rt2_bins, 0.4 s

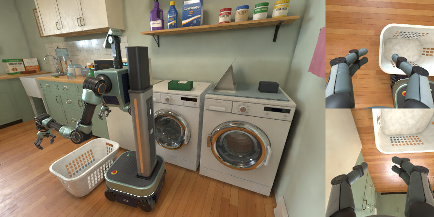R 465 -244 576, 34 -6 -94, 18 98 0, 55, tips 0 -36 145, 12 35 147, -12 36 147. L 560 301 576, 34 -6 -94, -17 -98 0, 55, tips 0 37 145, 12 -35 146, -12 -35 146. Base. Camera -578 945 1195, 29 -89 -35, -95 -30 -3

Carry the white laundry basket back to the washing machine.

0 127 128 99 128 128 128 144 128 128 128 128 128 128 128 128 128 128 128 99 128 128 128 143 128 128 128 128 128 128 128 128 128 128 128 128
